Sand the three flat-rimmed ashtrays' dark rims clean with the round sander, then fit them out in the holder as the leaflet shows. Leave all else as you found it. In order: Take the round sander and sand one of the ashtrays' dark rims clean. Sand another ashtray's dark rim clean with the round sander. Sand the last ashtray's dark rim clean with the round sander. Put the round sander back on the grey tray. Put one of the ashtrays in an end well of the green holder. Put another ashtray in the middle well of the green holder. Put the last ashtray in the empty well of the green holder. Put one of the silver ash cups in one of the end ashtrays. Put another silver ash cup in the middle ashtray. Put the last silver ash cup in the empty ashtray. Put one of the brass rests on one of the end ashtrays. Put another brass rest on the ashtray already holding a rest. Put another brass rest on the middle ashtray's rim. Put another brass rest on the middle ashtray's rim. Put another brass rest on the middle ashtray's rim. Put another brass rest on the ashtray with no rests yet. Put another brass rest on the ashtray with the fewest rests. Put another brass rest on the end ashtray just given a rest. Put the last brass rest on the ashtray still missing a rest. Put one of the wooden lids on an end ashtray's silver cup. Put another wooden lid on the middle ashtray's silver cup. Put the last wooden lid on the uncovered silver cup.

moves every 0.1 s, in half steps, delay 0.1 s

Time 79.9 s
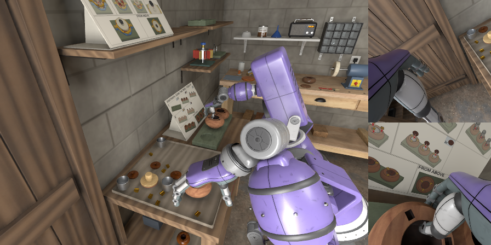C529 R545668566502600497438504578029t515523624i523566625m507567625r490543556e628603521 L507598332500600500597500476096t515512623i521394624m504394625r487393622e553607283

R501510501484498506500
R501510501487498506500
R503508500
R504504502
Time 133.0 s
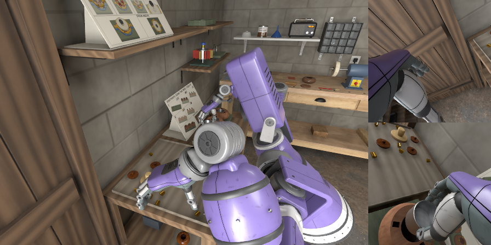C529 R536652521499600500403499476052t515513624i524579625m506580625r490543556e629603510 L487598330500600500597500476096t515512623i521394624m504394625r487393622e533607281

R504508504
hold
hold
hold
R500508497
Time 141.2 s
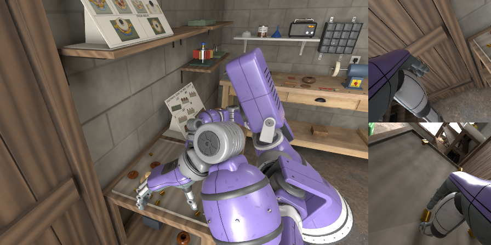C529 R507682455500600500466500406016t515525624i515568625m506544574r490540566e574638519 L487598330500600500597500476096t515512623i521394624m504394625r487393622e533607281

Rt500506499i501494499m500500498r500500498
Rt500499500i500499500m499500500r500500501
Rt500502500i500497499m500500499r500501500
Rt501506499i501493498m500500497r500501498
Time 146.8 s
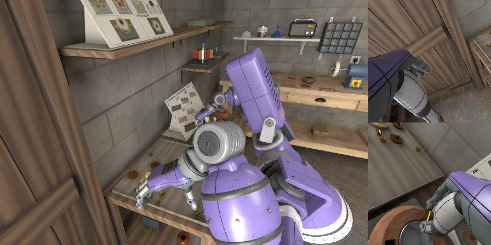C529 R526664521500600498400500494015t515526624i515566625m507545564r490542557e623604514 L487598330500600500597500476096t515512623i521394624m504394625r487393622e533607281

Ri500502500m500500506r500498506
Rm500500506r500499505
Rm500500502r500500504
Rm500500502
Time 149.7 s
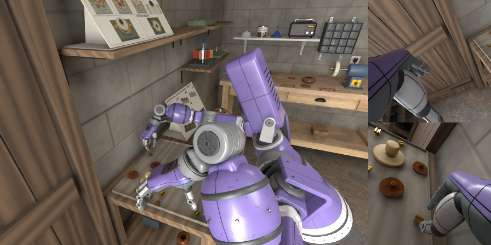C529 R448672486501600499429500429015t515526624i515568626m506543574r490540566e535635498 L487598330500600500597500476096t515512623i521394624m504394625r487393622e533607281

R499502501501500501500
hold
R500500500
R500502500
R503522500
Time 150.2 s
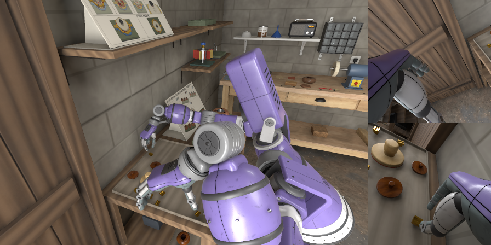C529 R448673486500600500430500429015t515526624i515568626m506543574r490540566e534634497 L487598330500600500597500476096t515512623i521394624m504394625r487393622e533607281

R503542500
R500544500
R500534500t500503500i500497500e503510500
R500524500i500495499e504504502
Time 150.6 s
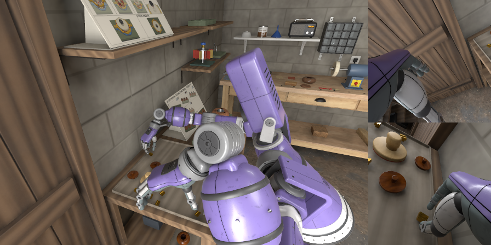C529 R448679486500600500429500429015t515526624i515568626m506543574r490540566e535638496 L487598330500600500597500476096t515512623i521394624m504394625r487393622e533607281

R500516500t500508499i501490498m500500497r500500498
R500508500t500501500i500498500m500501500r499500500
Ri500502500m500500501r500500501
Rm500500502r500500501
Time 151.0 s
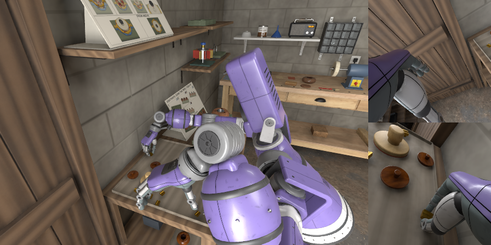C529 R448683486500600500430500429006t515531624i516561625m506543573r490540565e535638496 L487598330500600500597500476096t515512623i521394624m504394625r487393622e533607281

Rt500503500i500496500
Rt500505500i500497500
Ri500496500
Rt500504500i501495500
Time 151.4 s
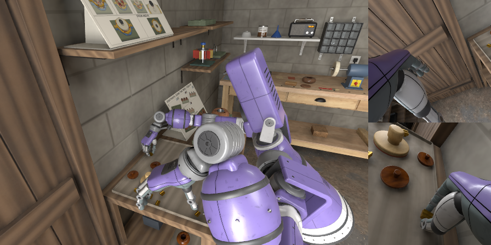C529 R448683486500600500429500429006t515532624i516561625m506544575r490540566e535638496 L487598330500600500597500476096t515512623i521394624m504394625r487393622e533607281

Rt500502499i500497499
Rt500506498i501493498m500500498r500500498
R500502500t501511496i502490496m500500497r500500497
Rr500500497
Rt501511497i501490497m500500497r500500497
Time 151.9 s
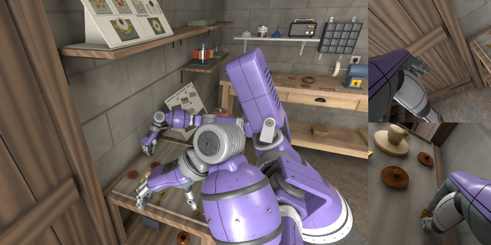C529 R448683486500600500429500429004t515533624i516559625m506544574r490540565e535638496 L487598330500600500597500476096t515512623i521394624m504394625r487393622e533607281

Ri501490497m500500497r500500497
Rm500500497
Rm500500497r500500497
hold
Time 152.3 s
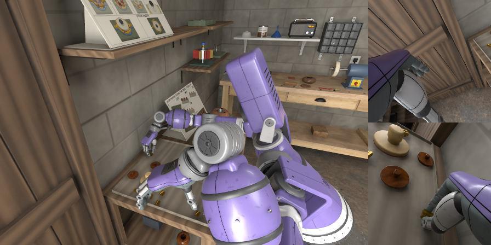C529 R448683486500600500429500429003t515534624i516559625m506544569r490540561e535639496 L487598330500600500597500476096t515512623i521394624m504394625r487393622e533607281

R500490500m500500497r500501497
R500474500
R505464503500502500500m500500497r500501498
R514468506500506500500
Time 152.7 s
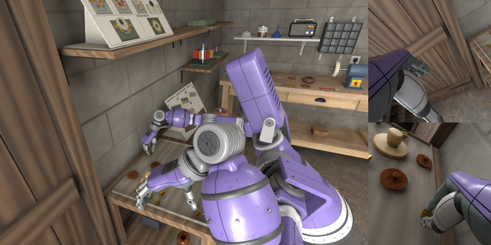C529 R448680486500600500429500429003t515534624i516559625m506544566r490541557e535638497 L487598330500600500597500476096t515512623i521394624m504394625r487393622e533607281

R536474519500514500500m500500497r500501499
R567470534500526500500
R592466546500534500500
R601466547499536501500
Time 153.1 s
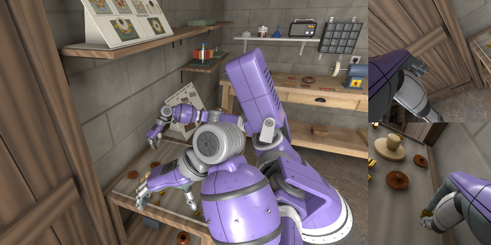C529 R456674490500600501422500437003t515534624i516559625m507544563r490542556e545638505 L487599330500600500597500476096t515512623i521394624m504394625r487393622e533607281

R601470547497538500500
R602470548499538499500
R602472548499538499500e621456540
R603472550499538499500
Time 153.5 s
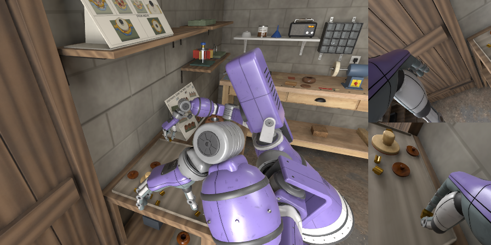C529 R480667501499600501407500464003t515534624i516559625m507544563r490542556e570635518 L487599330500600500597500476096t515512623i521394624m504394625r487393622e533607281

R602474548499538499500
R603472550499540499500
R601472547499538499500
R602472548499538499500
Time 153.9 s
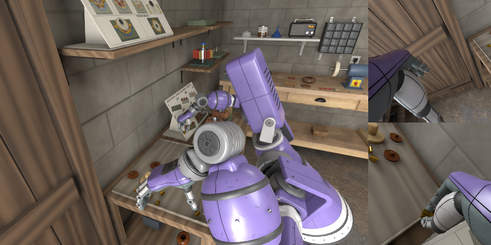C529 R501661511500600500400500491003t515534624i516559625m507544563r490542556e596622522 L487598330500600500597500476096t515512623i521394624m504394625r487393622e533607281

R602476548499538499500
R602482548499538499500
R603488550500538500500e596436449
R601498550500538500500e585450445
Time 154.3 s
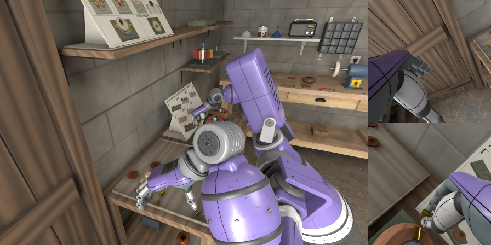C529 R523656522500600500402500519003t515534624i516559625m507544563r490542556e619605516 L487598330500600500597500476096t515512623i521394624m504394625r487393622e533607281

R590508543500534500500
R570514534499526499500
R543512521499516499500
R519512510501508499500
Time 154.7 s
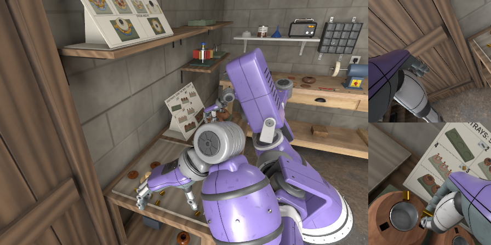C529 R540658530499600500409500541003t515534624i516559625m507544563r490542556e634596505 L487598330500600500597500476096t515512623i521394624m504394625r487393622e533607281

R507510505
hold
hold
hold
R500508500500506503500
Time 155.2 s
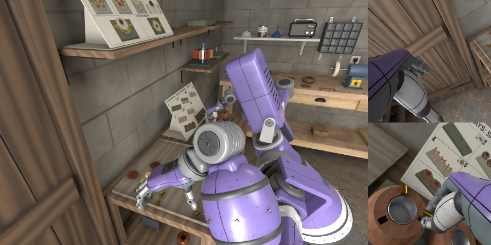C529 R542659531500600500410500543003t515534624i516559625m507544563r490542556e635595504 L487598330500600500597500476096t515512623i521394624m504394625r487393622e533607281

R501516499498510504500
R501516499500506503500
R500512500
R500510500
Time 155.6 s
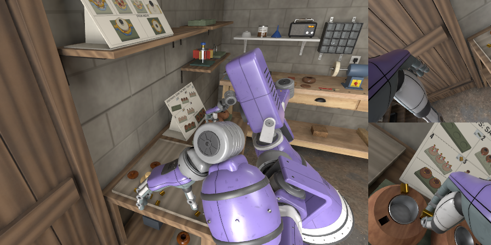C529 R542662531498600500412498547003t515534624i516559625m507544563r490542556e635595504 L487598330500600500597500476096t515512623i521394624m504394625r487393622e533607281

R500508500
hold
hold
hold
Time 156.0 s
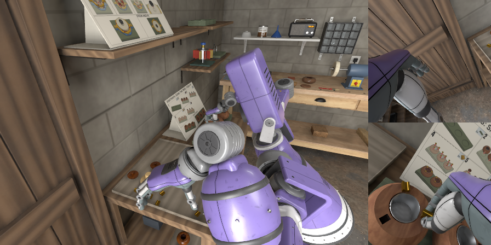C529 R542663531498600500411498546003t515534624i516559625m507544563r490542556e635595504 L487598330500600500597500476096t515512623i521394624m504394625r487393622e533607281

Rt501505499i501495499
Rt500500499i500499500
Rt500499500i500501500
Rt500498500i500501500
Rt500498500i500502499
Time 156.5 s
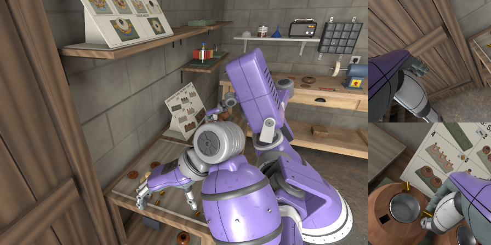C529 R542663531498600500411498546005t515533624i516561626m507544563r490542556e635595504 L487598330500600500597500476096t515512623i521394624m504394625r487393622e533607281

Rt500497500i499503500
Rt500495500i499505500m500501503r500499504
Rm500499504r500499505
Rm500499508r500499505
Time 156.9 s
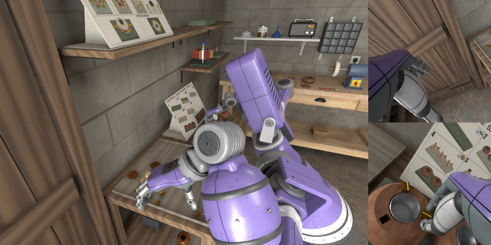C529 R542663531498600500411498546010t515530624i515564625m507544563r490542557e635595504 L487598330500600500597500476096t515512623i521394624m504394625r487393622e533607281

Rm500500505r500499505
Rm500500504r500499505
Rm500500502
Rm500500502
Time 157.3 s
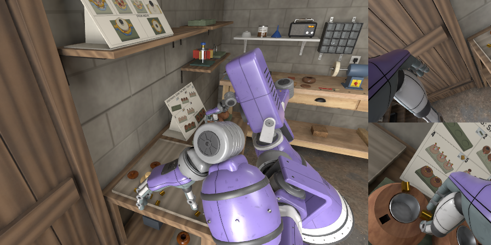C529 R542663531498600500411498546013t515527624i515567626m507543570r490540564e635595504 L487598330500600500597500476096t515512623i521394624m504394625r487393622e533607281

Rm500500502
Rm500500502
R500492500m499500502
R499476499
R496470496500502500500
R493476493
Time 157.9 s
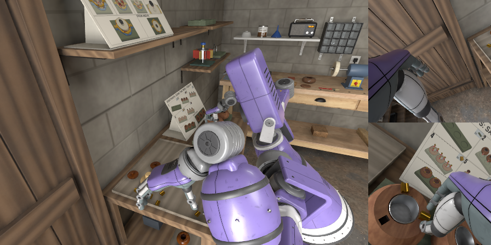C529 R541661531498600501411498546013t515527624i515567626m506543573r490540566e635595504 L487598330500600500597500476096t515512623i521394624m504394625r487393622e533607281

R477486475500506500500t500496501i500504500
R451492448500514500500e466516531
R429498427499518499500t500497500e443532551
R422500419499520499500e419552562
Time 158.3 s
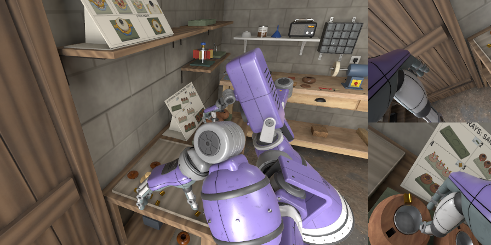C529 R537658525498600501414498551017t515524625i515569626m506543574r490540566e632596506 L487598330500600500597500476096t515512623i521394624m504394625r487393622e533607281

R422506419500520500500
R424510421500520500500
R424516418500522500500
R424516421500522500500
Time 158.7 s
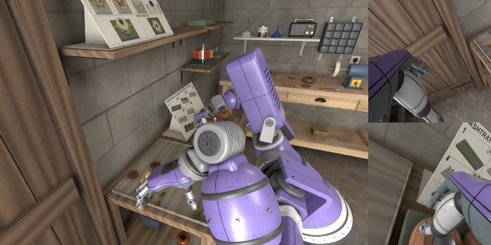C529 R520658508499600500422499563019t515523624i515570626m506543574r490540566e611610519 L487598330500600500597500476096t515512623i521394624m504394625r487393622e533607281

R424518418500520500500e329622497
R425518419500520497500e336594475
R423520416500520497500e341556460
R423522416501520499500e355522452
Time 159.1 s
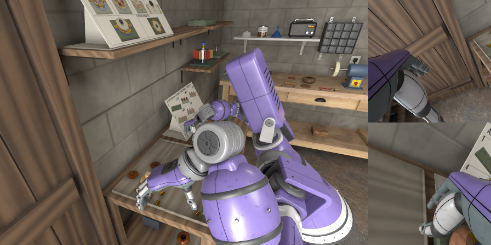C529 R504662491499600500433499574019t515523624i515571626m506543574r490540566e578634520 L487598330500600500597500476096t515512623i521394624m504394625r487393622e533607281

R425524419501520499500e375496450
R427524421500520500500e387478445
R428526422500518500500e397470442
R432528427500518500500e410478438
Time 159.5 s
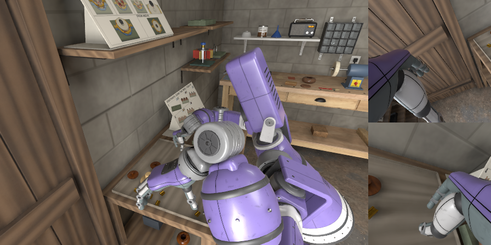C529 R488667474500600500445500584019t515523624i515571626m506543574r490540566e549635509 L487598330500600500597500476096t515512623i521394624m504394625r487393622e533607281

R441526434500516500500e424484439
R456520451499512501500e447482453
R473512470499506501500e469488468
R489504488e488496487
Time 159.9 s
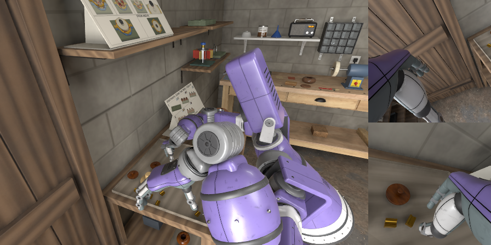C529 R477672461500600501454500589019t515523624i515571626m506543574r490540566e533630497 L487599330500600500597500476096t515512623i521394624m504394625r487393622e533607281

Re499498499
hold
hold
R500524500e501500501
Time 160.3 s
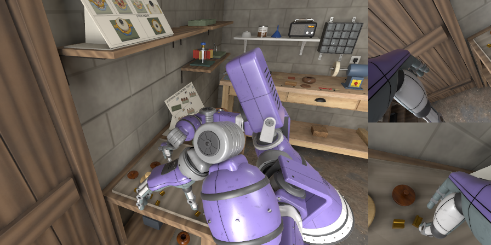C529 R474673459500600500456500590019t515523624i515571626m506543574r490540566e532629495 L487598330500600500597500476096t515512623i521394624m504394625r487393622e533607281

R499544501e501498501
R499546501e499496499
R500534500t500503500i500497500e499488501
R500524500t500504499i500495499
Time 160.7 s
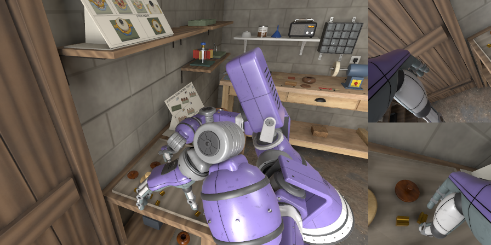C529 R474679459500600500456500590019t515523624i515571626m506543574r490540566e532629495 L487598330500600500597500476096t515512623i521394624m504394625r487393622e533607281

R500514500t500502500i500497500
R500508500t500503500i500496499
Rt501506499i501493499m500500498r500500498
Rt501500500i500498500m500500501r500500501
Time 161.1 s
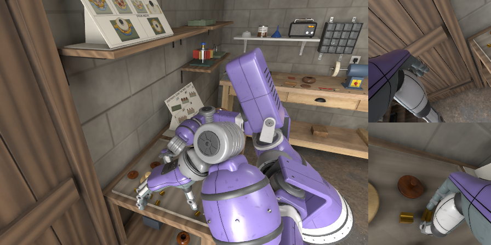C529 R474683459500600500456500590014t515526624i515567625m506543574r490540566e532629495 L487598330500600500597500476096t515512623i521394624m504394625r487393622e533607281

Rt500500501r500500501
Rt499500500i499500500r500500501
Rt500506499i500495499m500501499r500500498
Rt501511497i501489497m500500497r500500497
